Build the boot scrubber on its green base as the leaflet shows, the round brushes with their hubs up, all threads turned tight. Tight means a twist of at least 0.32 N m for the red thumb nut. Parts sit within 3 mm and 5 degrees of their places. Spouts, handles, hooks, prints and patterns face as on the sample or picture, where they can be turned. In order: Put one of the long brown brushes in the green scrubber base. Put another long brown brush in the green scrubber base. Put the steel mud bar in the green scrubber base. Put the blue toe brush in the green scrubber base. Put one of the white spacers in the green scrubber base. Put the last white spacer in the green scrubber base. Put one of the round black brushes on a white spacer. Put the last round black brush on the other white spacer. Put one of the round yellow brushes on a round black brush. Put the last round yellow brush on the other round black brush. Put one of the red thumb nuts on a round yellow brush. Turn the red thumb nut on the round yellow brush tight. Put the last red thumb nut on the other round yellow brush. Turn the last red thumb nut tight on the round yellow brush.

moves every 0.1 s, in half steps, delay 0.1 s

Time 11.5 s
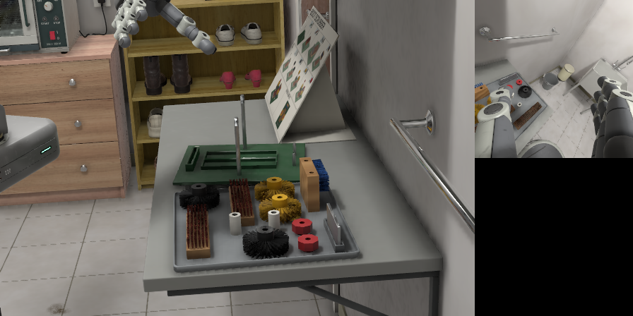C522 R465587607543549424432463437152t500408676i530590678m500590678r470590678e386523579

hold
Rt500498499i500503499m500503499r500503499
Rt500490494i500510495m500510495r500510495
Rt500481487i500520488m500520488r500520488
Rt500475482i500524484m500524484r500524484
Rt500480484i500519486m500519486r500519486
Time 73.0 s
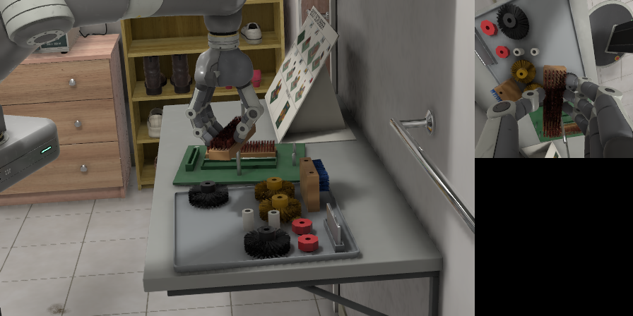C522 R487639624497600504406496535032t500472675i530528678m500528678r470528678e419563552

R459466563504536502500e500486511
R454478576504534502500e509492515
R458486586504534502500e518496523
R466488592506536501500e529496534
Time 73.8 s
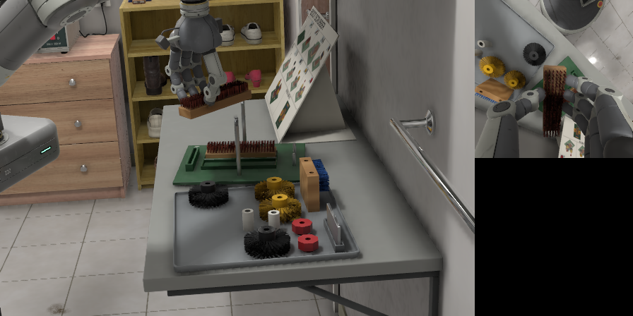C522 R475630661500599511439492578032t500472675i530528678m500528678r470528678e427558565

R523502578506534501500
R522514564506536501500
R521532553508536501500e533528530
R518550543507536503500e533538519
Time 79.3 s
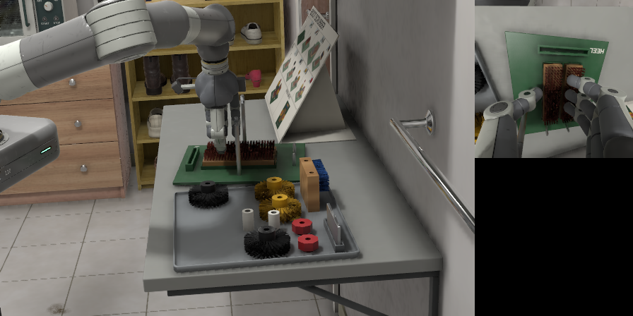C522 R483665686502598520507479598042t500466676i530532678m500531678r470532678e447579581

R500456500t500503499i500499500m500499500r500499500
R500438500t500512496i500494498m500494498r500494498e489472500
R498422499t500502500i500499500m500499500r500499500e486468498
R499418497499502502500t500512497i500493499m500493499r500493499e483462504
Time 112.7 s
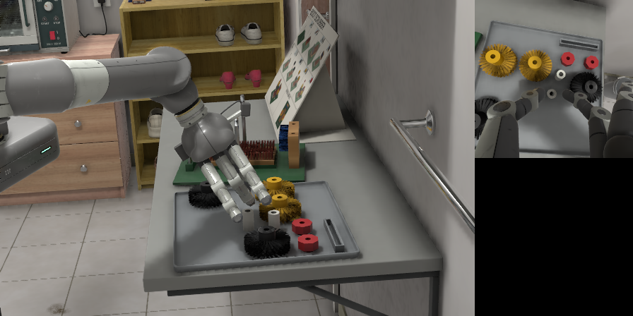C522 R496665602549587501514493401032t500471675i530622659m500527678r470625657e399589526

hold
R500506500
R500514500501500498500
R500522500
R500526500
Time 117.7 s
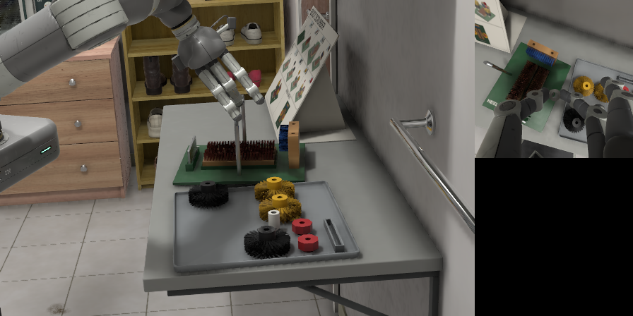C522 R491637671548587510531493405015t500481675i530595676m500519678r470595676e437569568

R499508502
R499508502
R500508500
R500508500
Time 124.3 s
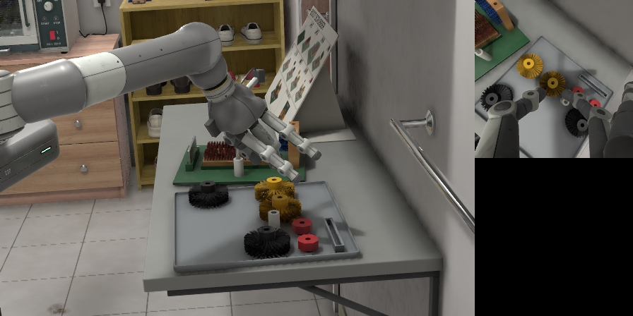C522 R506653608540587529566494425029t500473675i530625657m500525678r470625657e402596526

R510550456501486498500
R506538476501490498500
R502524490501494498500
R501512498498496499500
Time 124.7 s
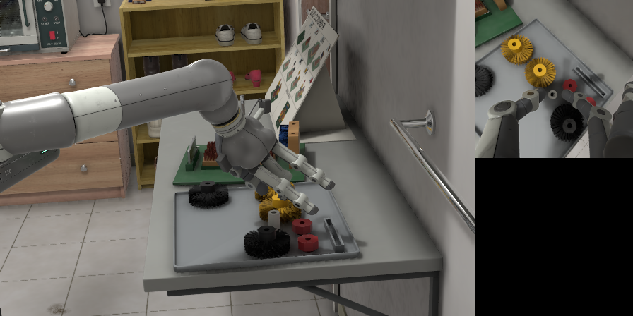C522 R509664598538586534574494433029t500473675i530625657m500525678r470625657e398605523

R499504502
hold
hold
R500504500
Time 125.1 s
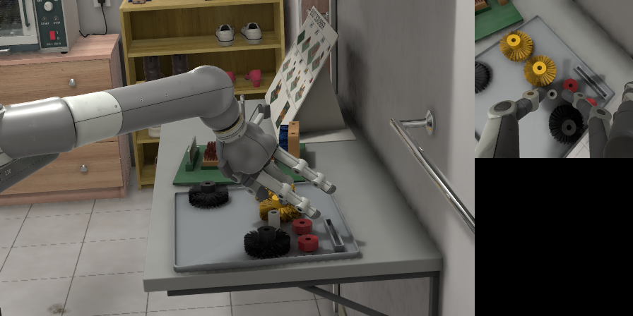C522 R509665598538586534575493434029t500473675i530625657m500525678r470625657e398605523

R500512500500502500500
R500522500e502516501
R500528500e503522499
R500530500
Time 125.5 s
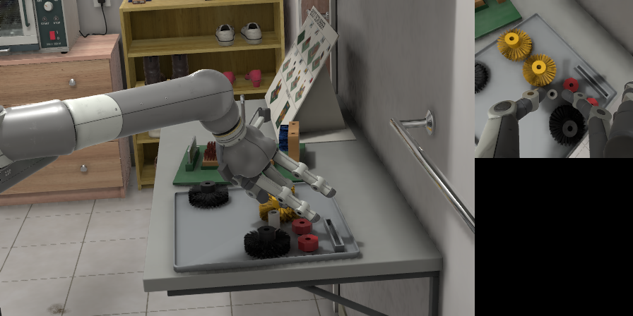C522 R509668598538586534574493433029t500473675i530625657m500525678r470625657e398607523

R500528500
R500524500
R500514500
R500506500
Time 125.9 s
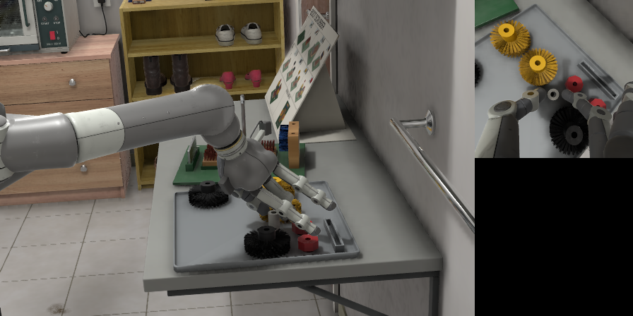C522 R509674598538586534574493433029t500473675i530625657m500525678r470625657e398610523

R500502500
hold
hold
Rt500503500m500496500
Rt500504500m500495500
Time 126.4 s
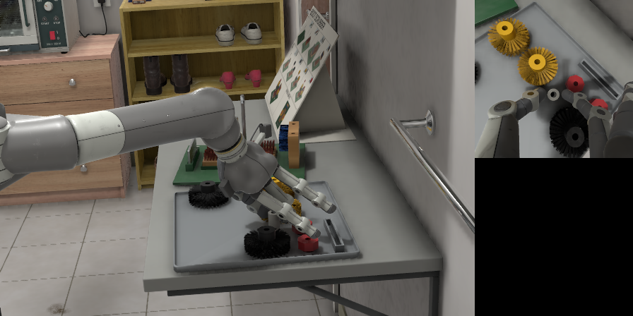C522 R509675598538586534574493433029t500473675i530625657m500525678r470625657e398611523

Rm500495500
Rt500504501m500495500
Rt500504501m500495500
Rt500504500
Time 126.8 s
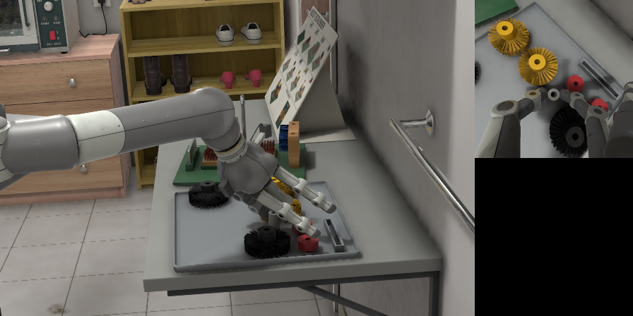C522 R509675598538586534574493433019t500477676i530625657m500520678r470625657e398611523

Rt500502499m500495498
Rt500507497i500495504m500487495r500496504
Rt500512495i500493506m500480491r500493506
Rt500514494i500493506m500479491r500493506
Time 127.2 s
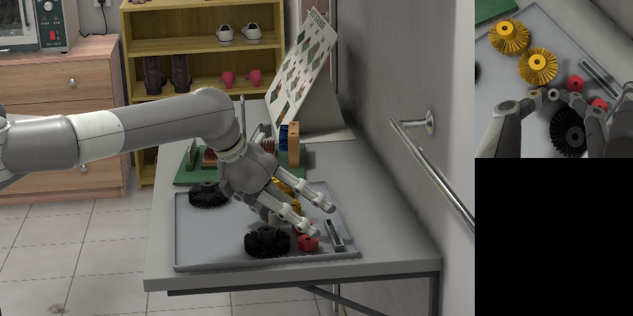C522 R509675598538586534574493433016t500478676i530622659m500517678r470623658e398611523

Rt500515494i500492506m500479491r500492506
Ri500492506r500492506
R500498500t500514495i500492506r500492506
R500490500i500492505r500492505
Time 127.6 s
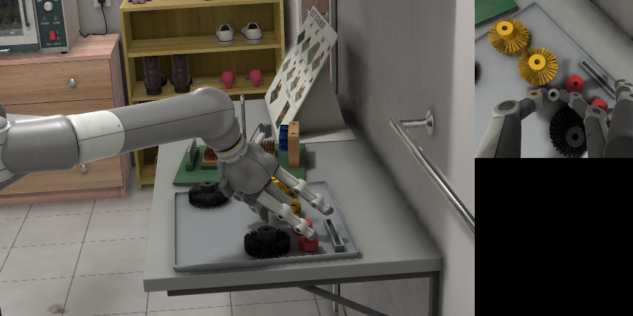C522 R509675598538586534574493433015t500479675i530613666m500517677r470613666e398611523

R500478500500498500500i500492505r500492505
R499458502497492501500i500493504r500492505
R499440506497486503500i500493504r500492505e512464507
R498424519497478503500i500494503r500493504e519462511
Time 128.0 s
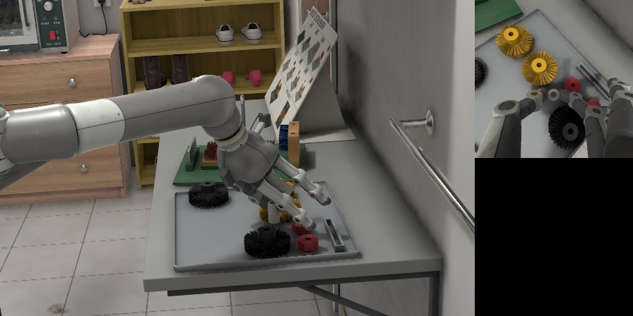C522 R509668598536587534577493437015t500479675i530604672m500517677r470604672e398607523

R499414532497472503500e530452517
R499416548495472502500i500496502e536446522
R495428566497472503500e544452530
R494436578497472503500i500497501r500498500e548458534
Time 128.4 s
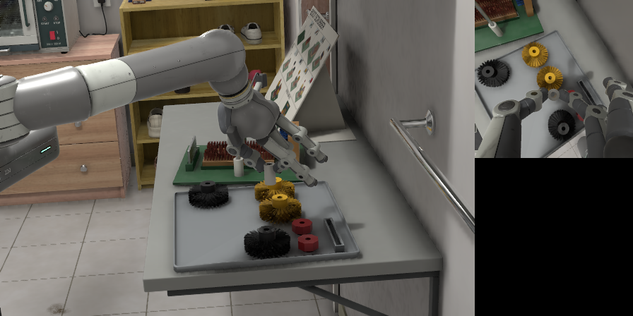C522 R508650607528588538588492453015t500479675i530598675m500517677r470598675e404597527

R491448586497474503500e551466538
R490462592499476502500i500498501r500498501e551478538
R491470594499478502500e552482540
R492476597499480502500e554484546
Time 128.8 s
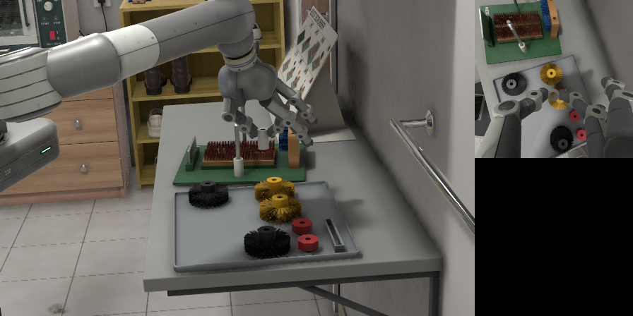C522 R506640626518590541596493472015t500479675i530595676m500517677r470596676e415589535

R491482601500480500500e553488547
R489486600502478501500e551492548
R491486596502478501500e553494554
R492486599502480501500e553496558
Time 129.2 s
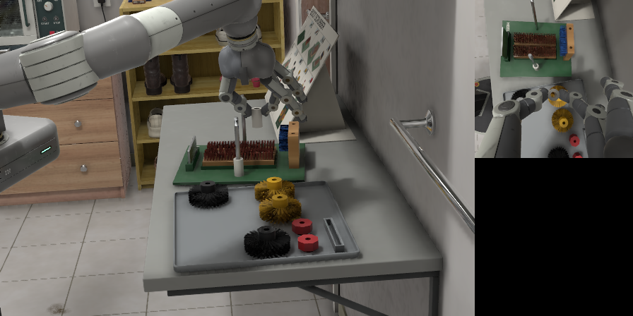C522 R503636648510590543599494488015t500479675i530595677m500517677r470596676e427586546

R491486601502480501500e550494561
R490486598502478501500e548496565
R491486596503478499500e545498566
R492486599503482499500e542498569
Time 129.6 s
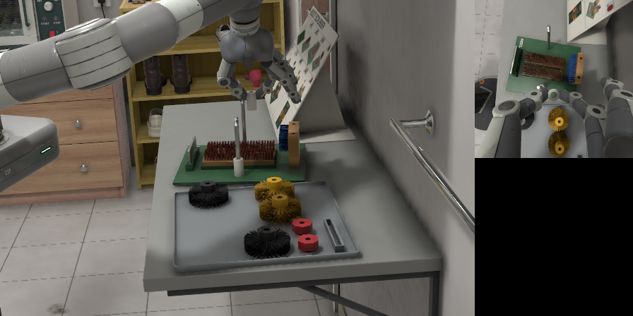C522 R501633670502590544600495504015t500479675i530595677m500517677r470596676e439584560

R489488600503484499500e539498571
R489490600503484499500e535498574
R489492600504484500500e534504576
R490500598504480500500e532510577
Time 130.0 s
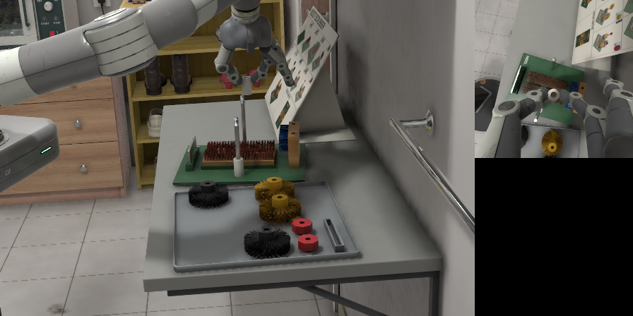C522 R499630693496589546598495518015t500479675i530595677m500517677r470596676e447583577

R491508594504478500500e528514580
R494518578507476499500e523520567
R495526557507474499500e519528552
R498526530507480499500
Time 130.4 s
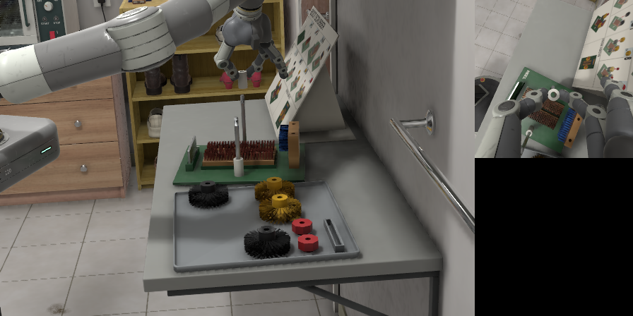C522 R496633712488587547593494535015t500479675i530595677m500517677r470596676e454586594

R500522511504488500500
R500510500
R498502499
hold
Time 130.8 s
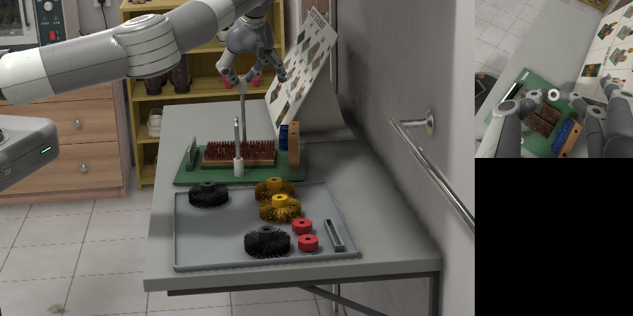C522 R496637715484586548590493542015t500479675i530595677m500517677r470596676e455590598

hold
hold
R500502500
R500506500
R500508500
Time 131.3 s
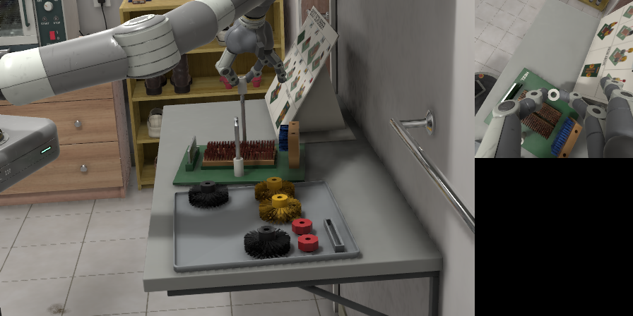C522 R496637715484586548590493542015t500479675i530595677m500517677r470596676e455590598

R500508500
R500508500
R500508500
R500508500
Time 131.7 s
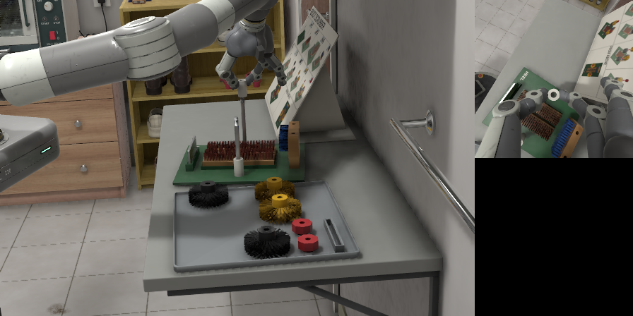C522 R496639715484586548590493542015t500479675i530595677m500517677r470596676e456591598

R500508500
hold
hold
R501500498501498498500
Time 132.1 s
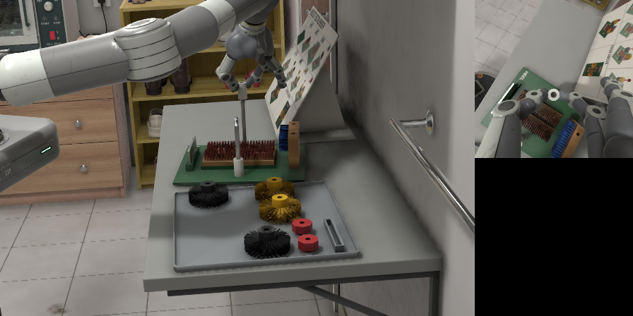C522 R496640715484586548590493542015t500479675i530595677m500517677r470596676e456592598

hold
R500500500500500500500
hold
R500508500
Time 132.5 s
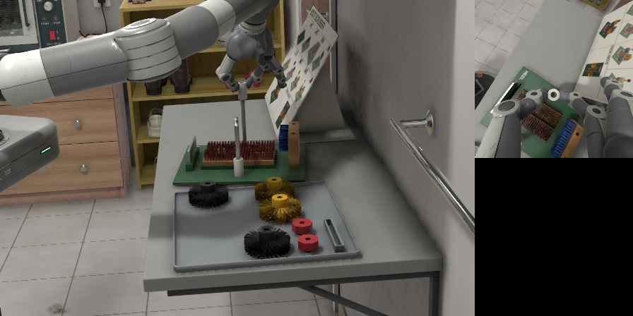C522 R496640715484586548590493543015t500479675i530595677m500517677r470596676e456592598

R500522500
R500542500e504528495
R500558500e505538493
R500570500m500480492r500499500e503538493
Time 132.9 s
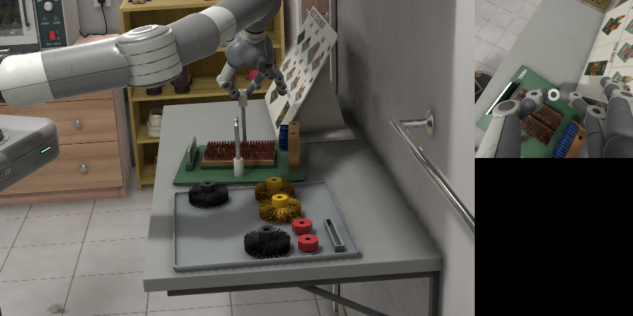C522 R496647715484586548590493543015t500479675i530595677m500517677r470596676e456595597

R500574500500502500500e504540495
R500574500e501544492
R500574500
R500562500
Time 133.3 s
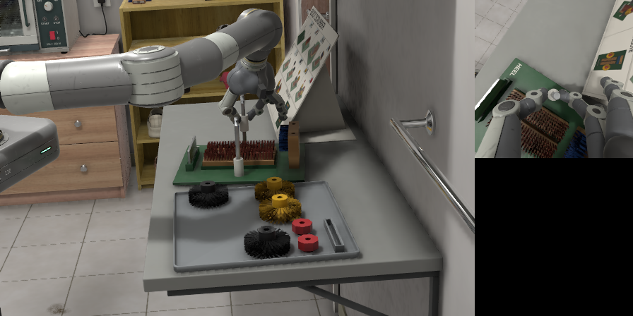C522 R496664715484586548590493542015t500479675i530595677m500517677r470594676e457604596

R500546500
R500532500
R500520500
R500508500
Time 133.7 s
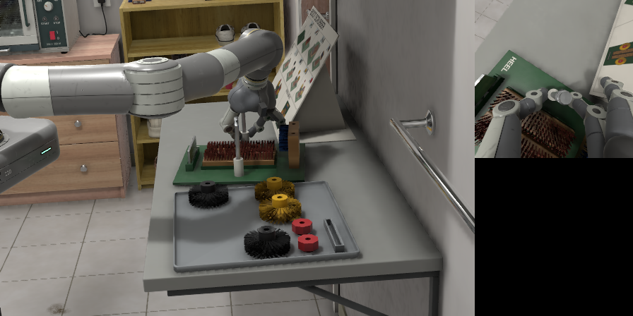C522 R496673715484586548590493542015t500479675i530595677m500517677r470594676e457609596

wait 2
R500500500t500508498m500490497
Rt500499500m500499500
Rt500499500m500501500
Rt500497500m500502500
Rt500497500m500503500
Rt500495500i500509496m500506500r500509496
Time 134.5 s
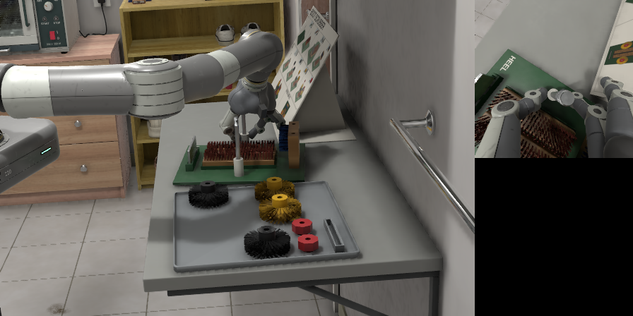C522 R496674715484586548590493542020t500476676i530595677m500519678r470595676e457610596

Ri500517491m500506500r500517491
Rt500498500i500521487r500520488
Ri500517488r500519487
Ri500513490r500514490
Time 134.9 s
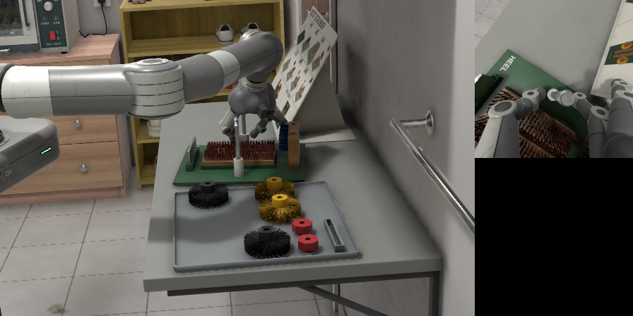C522 R496674715484586548590493542029t500472676i530613667m500525678r470612667e457610596

Ri500508493r500509493
Ri500505495
R498496499r500502498
R498490499i500502498
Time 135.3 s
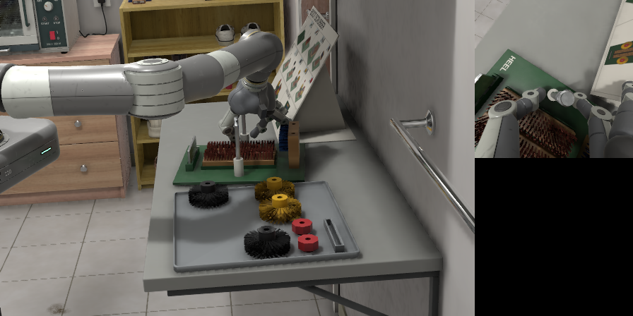C522 R496674715484586548590493542030t500472676i530623658m500525678r470623658e457610596

R498478499r500501499e502498501
R500466500
R501468498
R500476500
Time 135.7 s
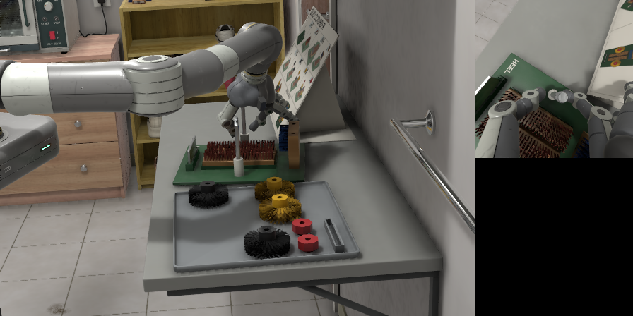C522 R496668715484586548590493542030t500472676i530624657m500525678r470624657e457608596

R500484500
hold
hold
hold
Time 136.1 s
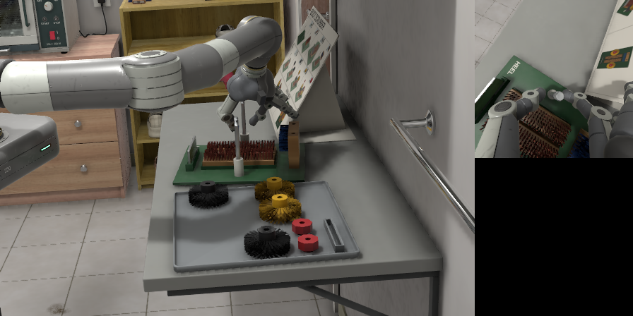C522 R496665715484586548590493542030t500472676i530624657m500525678r470624657e457606596

R500490500t500492500m500508500
R500476500t500483500m500517500
R500454500t500476500m500524500
R498434499t500473500m500526500
R498418499499504502500e496460500
